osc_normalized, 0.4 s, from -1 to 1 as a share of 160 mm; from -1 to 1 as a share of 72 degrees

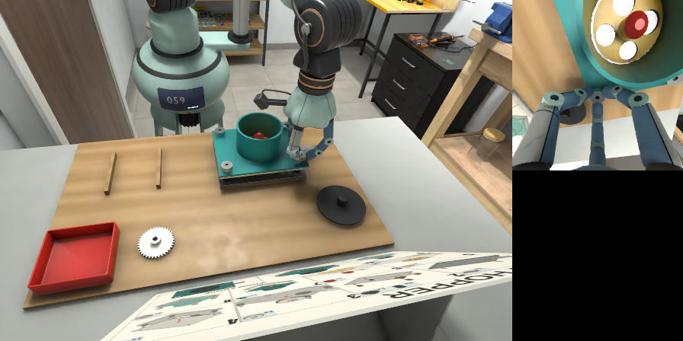R 490 272 78, 1 0 -100, -75 66 -1, 18, tips 0 -17 146, 14 8 146, -16 9 146. Base. Camera 915 94 470, -69 14 -71, 15 99 5

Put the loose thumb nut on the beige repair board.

[-0.001, 0.001, 0.034, 0.001, 0.002, 0.004, 0.96, 0.000, 0.000, 0.000, 0.000, 0.000, 0.000, 0.000, 0.000, 0.000, 0.000, 0.000, 0.000]
